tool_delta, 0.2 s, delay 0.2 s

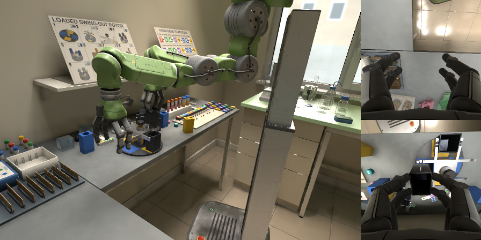R -113 347 1061, 0 100 0, -57 0 -82, 40, tips 19 -28 146, 18 28 146, -18 28 146, -18 -27 146. L -198 341 656, 0 100 0, 82 0 -57, 87, tips 18 52 147, 18 -51 146, -18 -51 147, -18 51 147. Base. Camera 527, 2 35 94, 100 -7 0

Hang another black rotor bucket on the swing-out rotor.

R499500510500500501485t500522492i500469488m500469488r500531488 L500500500500500500501t500500500i500500500m500499500r500500500 B500500500
